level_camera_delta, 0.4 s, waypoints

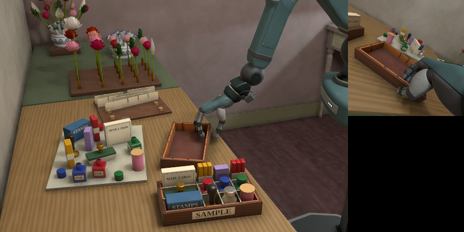R 101 599 1095, -11 97 -20, -99 -9 11, 26, tips 15 26 124, 22 67 125, 4 67 126. Base. Camera 637, -1 44 90, 100 2 0

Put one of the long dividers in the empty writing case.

R507479541500510497499t500500500i499499500m500500500 B500500500
